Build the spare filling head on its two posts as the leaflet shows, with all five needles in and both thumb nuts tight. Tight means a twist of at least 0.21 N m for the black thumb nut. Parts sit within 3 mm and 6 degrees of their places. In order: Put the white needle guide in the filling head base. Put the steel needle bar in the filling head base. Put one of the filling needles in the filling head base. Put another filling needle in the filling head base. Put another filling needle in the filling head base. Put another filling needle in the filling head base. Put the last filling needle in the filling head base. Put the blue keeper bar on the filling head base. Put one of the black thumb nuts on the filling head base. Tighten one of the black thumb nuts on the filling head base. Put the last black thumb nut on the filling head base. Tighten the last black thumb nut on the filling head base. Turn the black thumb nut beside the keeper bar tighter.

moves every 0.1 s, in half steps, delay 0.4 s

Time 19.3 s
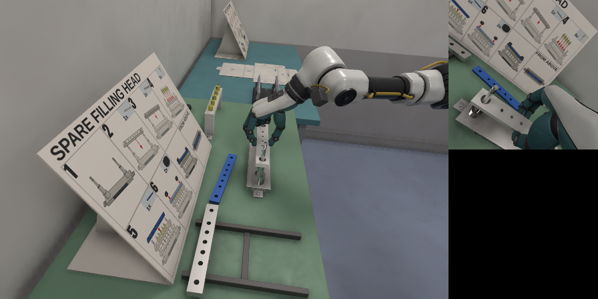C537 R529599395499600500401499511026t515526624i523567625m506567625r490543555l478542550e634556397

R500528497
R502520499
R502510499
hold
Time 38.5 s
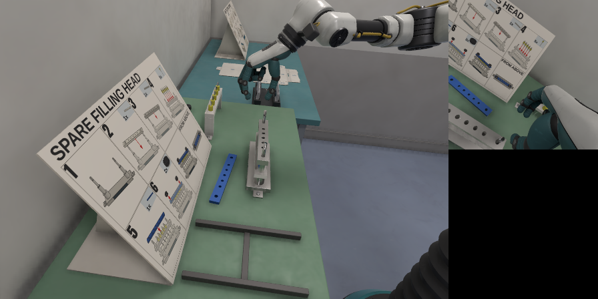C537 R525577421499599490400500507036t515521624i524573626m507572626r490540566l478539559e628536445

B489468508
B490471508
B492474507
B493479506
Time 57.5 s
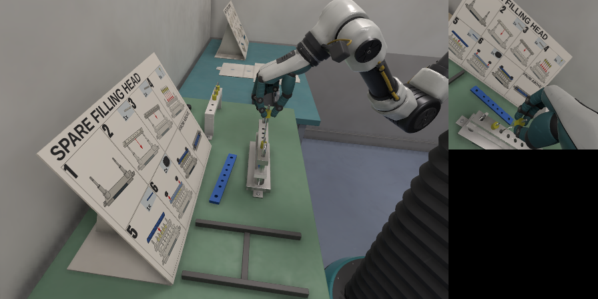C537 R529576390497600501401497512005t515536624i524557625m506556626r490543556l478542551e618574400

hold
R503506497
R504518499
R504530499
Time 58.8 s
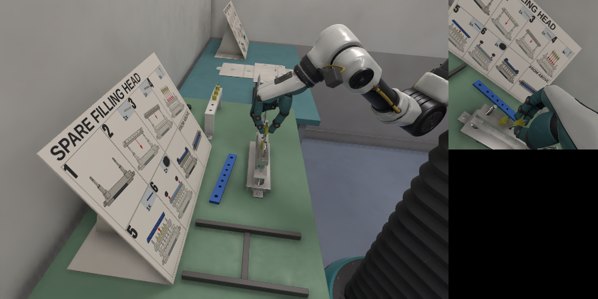C537 R529586389496600501401496513005t515536624i523557625m506555626r490543556l478542551e624577402

R503508497503500500500
R502520499504500499500
R502524499
R502518499502500499500
R503510497
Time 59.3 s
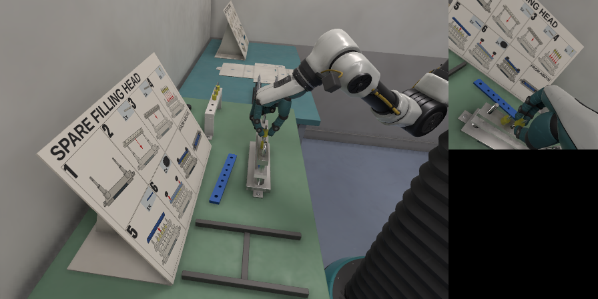C537 R529588389496600501401496513005t514536624i523557625m506555626r490543556l478542551e625577402

hold
R502498499
hold
hold
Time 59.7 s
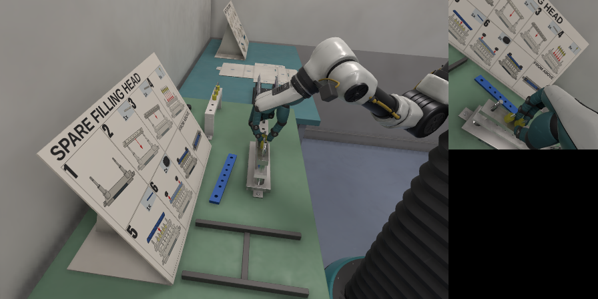C537 R529593389497600503401497512005t514536624i523557625m506555626r490543556l478542551e626577401

hold
hold
R502498499
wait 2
Rt500506498i500497499m500497498
Rt500500501i500500501m500499500
Rt500498500i500502500m500502500
R502494499t500496500i500504500m500504500
R502478499t500490499i500511499m500514499r500499502l500499501
R500456500i500512500m500514500r500497503l500500503
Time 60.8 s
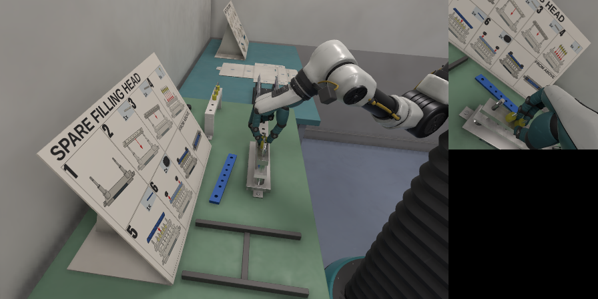C537 R529593389497600503401496512007t514535625i524557625m506556626r490543556l478542551e626577402

R498428504t501495500i500507500m500508500r500498506l500499504
R493410516i500501500r500499504l501497504
R479422546i500499500m500499500r500500503l501498505
R463450578r500500502
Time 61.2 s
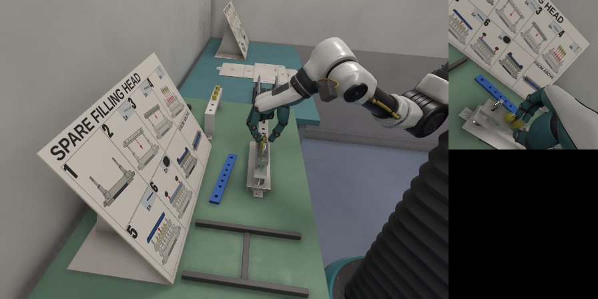C537 R529590390497600503401497513026t514526624i524567625m506567625r490541557l478541552e624577401

R453484599500500497500r500500502
R448502606499500498500r500500502l500500502
R449512605499500498500r500500502
R449512605497500500500r500500502
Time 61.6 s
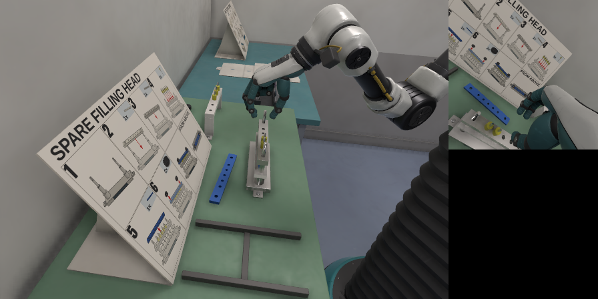C537 R524576398497600503401496512028t515525624i524568625m506569626r490540562l479539558e615572410

R449512605r500500502
R449512605497500500500
R449512608
R449514605
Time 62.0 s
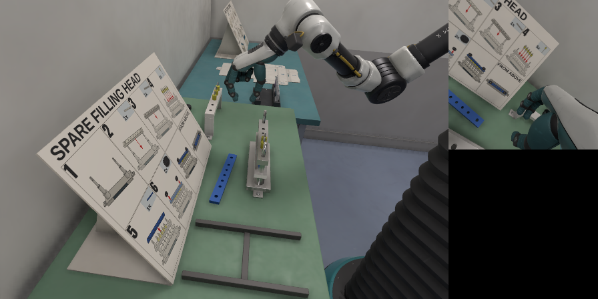C537 R513578419499600502401499512028t515525624i524568625m506569626r490540565l478539560e609565431

R453514599500500500500
R458516587
R472522560
R484526531
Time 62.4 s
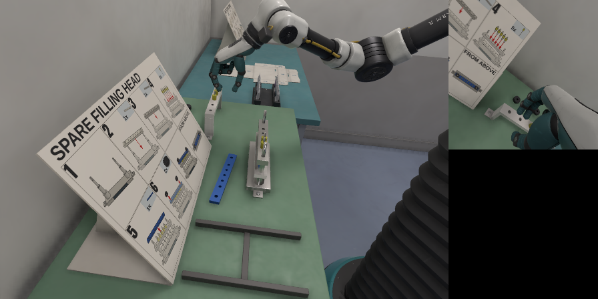C537 R503581441500600501401500512028t515525624i524568625m506569626r490540566l478539560e604555443

R496520508
hold
hold
hold
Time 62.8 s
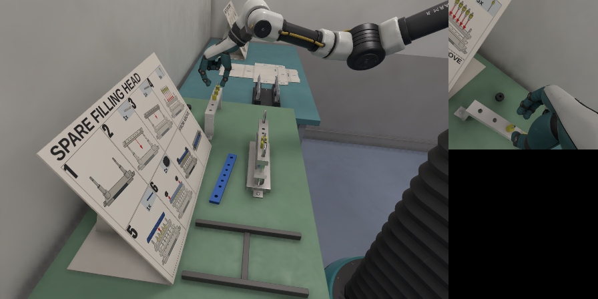C537 R496586454501600500401501512028t515525624i524568625m506569626r490540566l478539560e599550443

hold
hold
hold
R503494497
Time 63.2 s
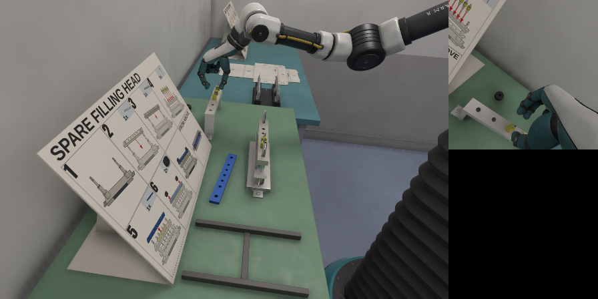C537 R496588454500600501401500512028t515525624i524568625m506569626r490540566l478539560e599550443

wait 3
R506506498
R507518499
R507530499498500501500
R506532501
R506530501
R504520499
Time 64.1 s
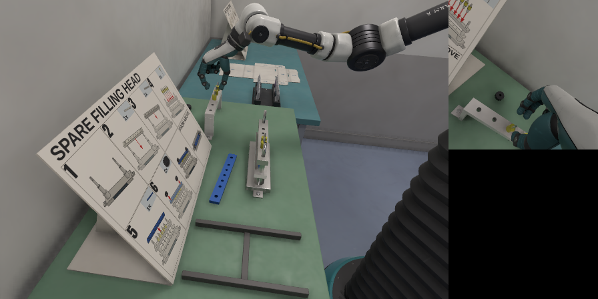C537 R496589454500600501401500512028t515525624i524568625m506569626r490540566l478539560e600551442

R503508497500500500500
hold
R502496499
hold
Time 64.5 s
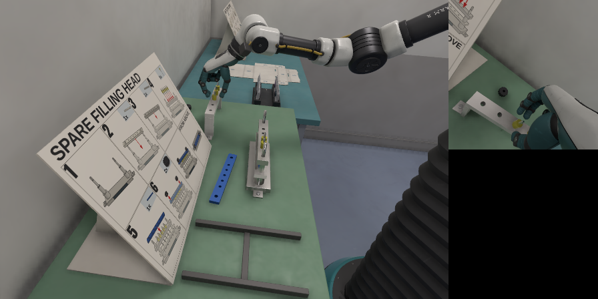C537 R496596454500600500401500512028t515525624i524568625m506569626r490540566l478539560e601552442

hold
Rt500505500i500496500m500495500
hold
Rt500505500i500496500m500494500
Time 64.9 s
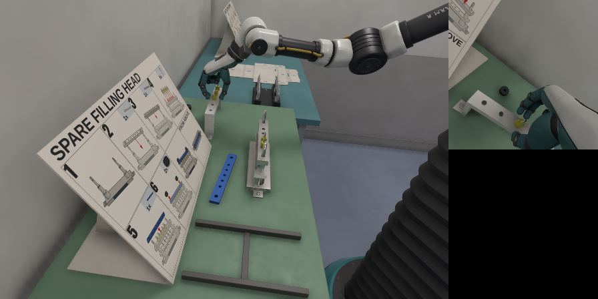C537 R496596454500600500401500512028t515525624i524568625m506569626r490540566l478539560e600552441

Rt500505500i500496500m500494500
Rt500504500i500496500m500494500
Rt500505500i500496500m500494500
Rt500505500i500496500m500494500
Rt500503500i500496500m500494500
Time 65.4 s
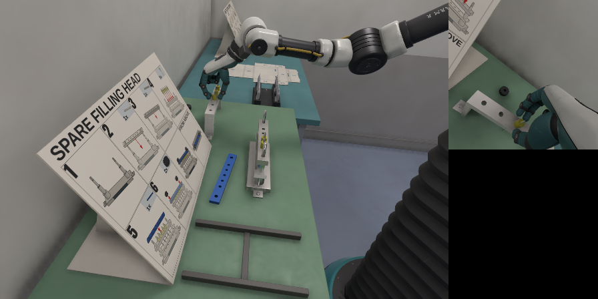C537 R496596454500600500401500512018t515530625i524564625m506563626r490540566l478539560e600552441

Rt500500499i500495500m500500499
Rt500503499i500499500m500497499
Rt500509498i499499499m500496498r500500499l501500499
Rt500512497i499498499m500494498r500500497l501500497
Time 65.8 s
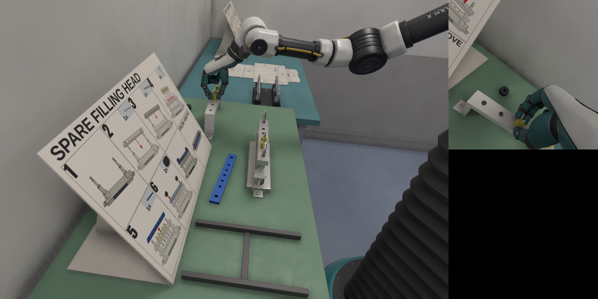C537 R496596454500600500401500512008t516534625i524559625m506556626r490540566l478539560e600552441

R503486497i499497499
R503468497t500509497r500500497l501500497
R502440499i499496498r500500497l501500497
R504414499i499495498m500494497r500500497
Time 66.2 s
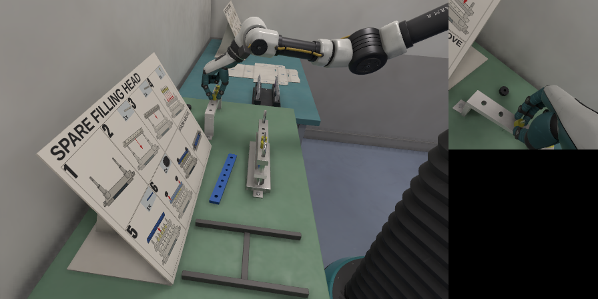C537 R496596454500600500401500512007t516535625i524558625m506556626r490540566l479539559e600552441

R504394499
R506388495t499509497r500500497l500500498
R515396477
R529414450
